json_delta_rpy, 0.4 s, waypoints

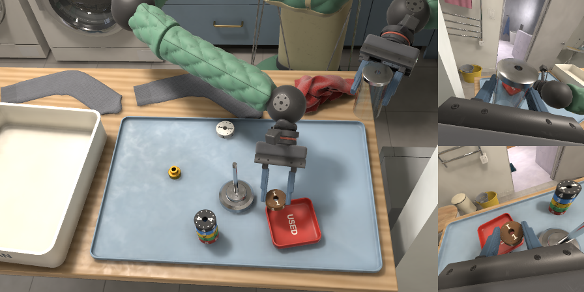R 925 229 79, 79 21 -57, 26 -97 0, 44. L 714 349 260, 96 -9 -26, -9 -100 0, 57. Camera 1428 386 1023, -50 -29 -82, -42 90 -6

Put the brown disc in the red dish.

{"right": {"position": {"x": 7.3, "y": 27.2, "z": -10.1}, "rotation": {"roll": 0.0, "pitch": 0.0, "yaw": 0.2}, "grip": 0.31}, "left": {"position": {"x": -0.6, "y": 0.2, "z": 0.6}, "rotation": {"roll": -0.1, "pitch": -0.2, "yaw": 0.1}, "grip": 0.43}}
